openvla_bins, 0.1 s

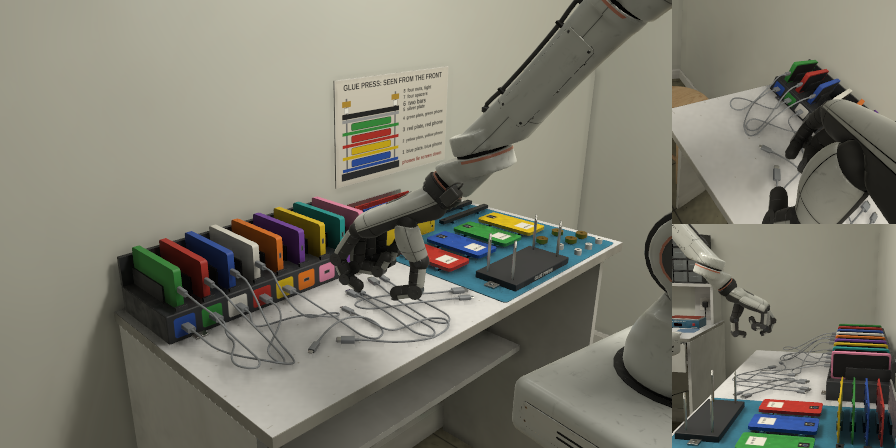R 66 119 1038, -9 97 25, -92 -17 36, 27, tips 24 33 154, 24 100 156, 8 62 105, -14 57 94, -30 55 85. Base. Camera 572, -2 -94 -34

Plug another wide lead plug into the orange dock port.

127 129 128 128 128 128 50 128 128 128 128 128 128 128 128 128 128 128 128 128 128 128 129 129 128
